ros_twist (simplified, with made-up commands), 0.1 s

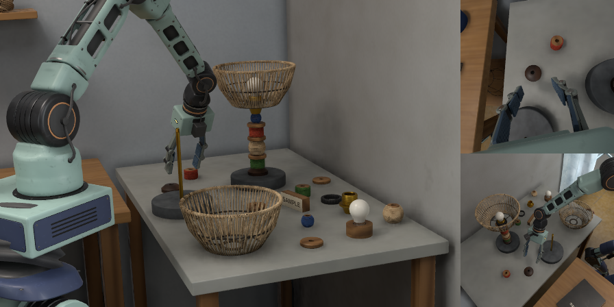R 599 121 830, 18 42 -89, 91 -41 0, 72. Base. Camera -962 -1171 1350, 79 57 -24, 58 -81 -4

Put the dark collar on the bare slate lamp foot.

twist: {linear: {x: 0.019, y: 0.125, z: -0.030}, angular: {x: 0.07, y: -0.05, z: 0.23}}
gripper: {position: 0.072}
cmd_vel: {linear: {x: 0.000, y: 0.000}, angular: {z: 0.00}}
